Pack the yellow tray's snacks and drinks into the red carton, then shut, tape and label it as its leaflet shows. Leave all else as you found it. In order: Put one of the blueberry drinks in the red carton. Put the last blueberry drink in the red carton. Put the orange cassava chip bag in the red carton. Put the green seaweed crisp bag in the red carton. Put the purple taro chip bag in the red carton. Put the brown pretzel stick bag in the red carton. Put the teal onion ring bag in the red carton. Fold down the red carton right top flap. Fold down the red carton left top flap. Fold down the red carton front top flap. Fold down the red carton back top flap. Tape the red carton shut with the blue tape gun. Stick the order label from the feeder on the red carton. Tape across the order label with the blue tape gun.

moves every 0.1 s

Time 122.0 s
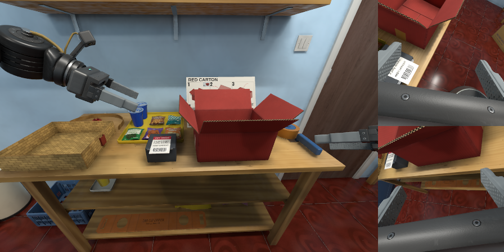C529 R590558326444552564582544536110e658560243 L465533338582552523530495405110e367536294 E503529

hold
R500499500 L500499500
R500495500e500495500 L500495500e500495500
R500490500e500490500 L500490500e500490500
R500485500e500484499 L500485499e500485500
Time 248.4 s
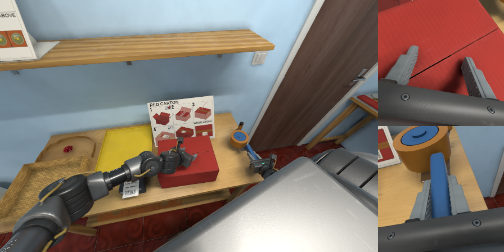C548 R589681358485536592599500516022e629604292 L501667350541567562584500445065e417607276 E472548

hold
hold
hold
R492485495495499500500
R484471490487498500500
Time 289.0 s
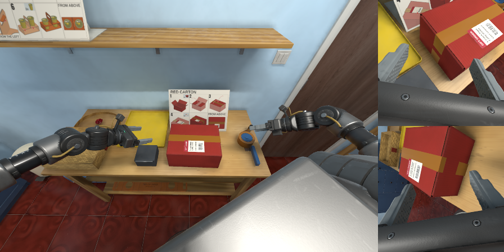C548 R582641368424558531565562543080e640588285 L446638358560558555568500427090e376578267 E472548

hold
B503500494
B511500480
R500501500 L501501501 B522499462
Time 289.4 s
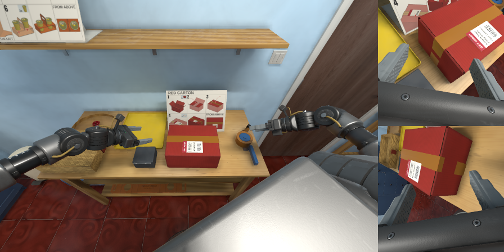C548 R582640369424558531565562543080e639588287 L446638359560557556568500427090e375578266 E472548

R501502502 B531498446
L502503505 B536498437
B538498435
R501500500 B537498437
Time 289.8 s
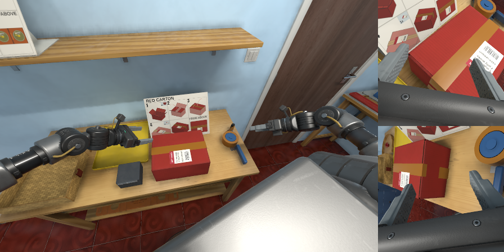C548 R582641367424558531565562543080e639587285 L447639358560558555568500427090e376578262 E472548

B533498444
B525499456
B516499473
R499499498 L499499498
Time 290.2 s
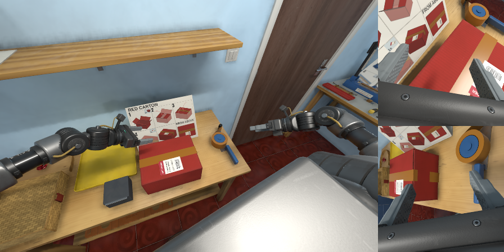C548 R582641367424558531565563543080e640587284 L447639358560558555568500426090e376578266 E472548

R498498498 L498498497
R498498498
hold
hold
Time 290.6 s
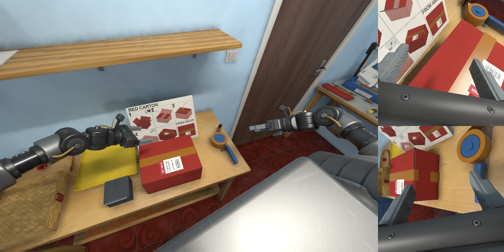C548 R582641368424558531565562543080e640588285 L446638359560558555568500427090e376578268 E472548

hold
hold
hold
hold
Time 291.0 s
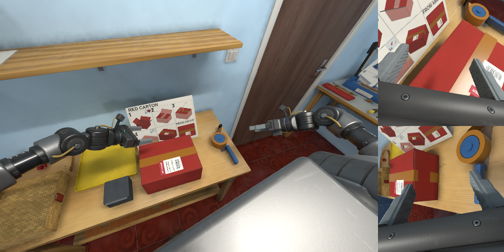C548 R582641368424558531565562543080e640588285 L446639358560558555568500427090e376578267 E472548

hold
hold
R495512500506503497496 L502511487499496500487
R491524499511507494500 L505522474499491501475
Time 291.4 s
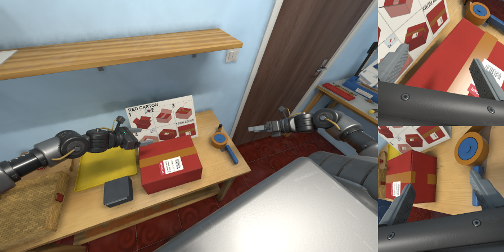C548 R581644367427558536568558544080e639589282 L447642355558558557570499429090e375579265 E472548

R488529497514509492500 L506528465499488501500
R488527497514509492500 L505526464499488501466
R488528498515509492496 L505528464499489501500
R489529499514509492500 L506528467499489501482
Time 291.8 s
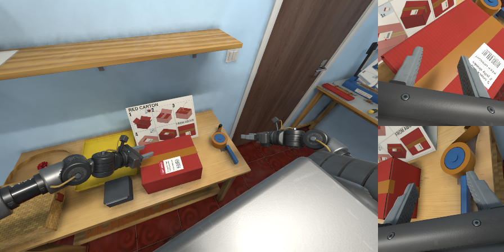C548 R576656368439557555579541545072e635602272 L449653341547560565581500442045e372590257 E472548

R489530499514510492496 L506529467498489501500
R489529499515510492500 L505526469498489501500
R489528497515509492496 L503516479
R489528497514509491500 L501506491500497500500
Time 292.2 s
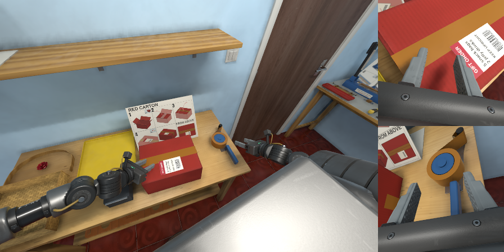C548 R571667367453550573588523541064e624618259 L451661331538562569588500452039e372599250 E472548

R489529498514509491496
R489529499514509492500
R489528498514509492496
R489525497514509492500e451528480
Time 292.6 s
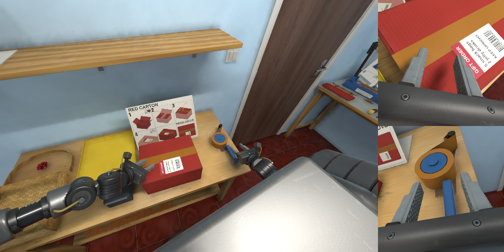C548 R567679366468539587595505532056e607631248 L451661331538562569588500452039e372600249 E472548

R493516496509506495496e466518487
R497506498 L500500499
hold
hold
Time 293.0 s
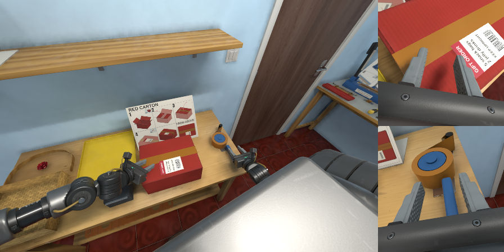C548 R566681366473535590596500529052e598635245 L451661331538562569588500452039e372600249 E472548

R500501500500500500500
hold
hold
R500513505500499500500
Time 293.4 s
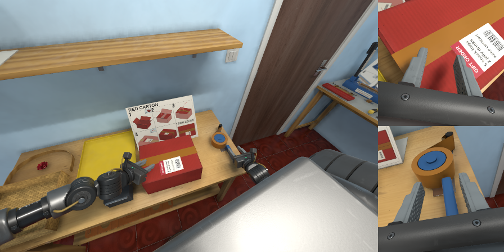C548 R566682366473535590596500529052e598636246 L451661331538562569588500452039e372600249 E472548

R501528510
R501535512500498500500
R501533510
R500528505500499500500
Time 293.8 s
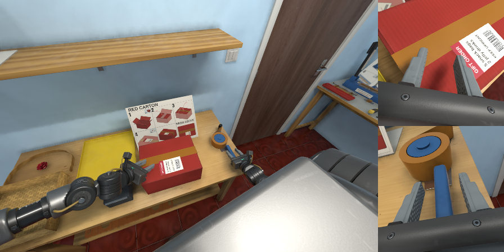C548 R566695370471534589595500531052e595638253 L451661330538562569588500452039e372600249 E472548

R500523501e498502514
R500514499e502500509
hold
R500501500
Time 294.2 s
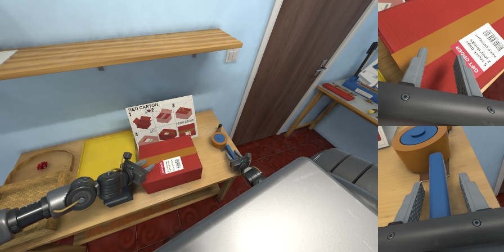C548 R566700370471534589595500531052e595639257 L451661331538562569588500452039e372600249 E472548

R500500500500500500460
R500500500500500500460
R500500500500500500460
R500500500500500500460
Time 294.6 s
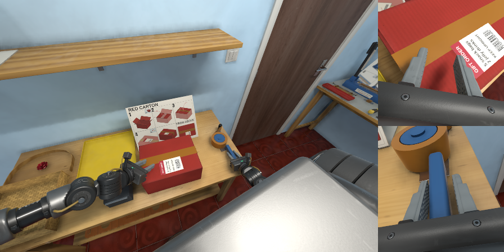C548 R566700370471534589595500531026e595639257 L451661331538562569588500452039e372600249 E472548

R499500500500500500467
hold
R500498500
R500489500
R500477500
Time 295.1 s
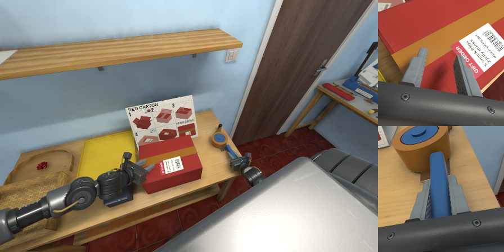C548 R566699370471536589595500531022e595638256 L451661330538562569588500452039e372600249 E472548

R500469501
R500467500
R500468500
R500471499
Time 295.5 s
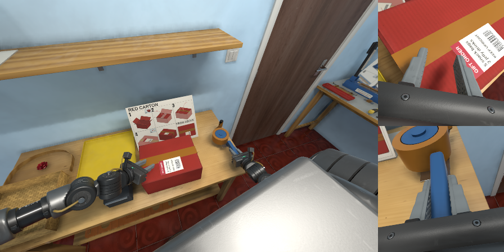C548 R566687370471536589595500531022e601635253 L451661331538562569588500452039e372600249 E472548

R499481500
hold
hold
hold
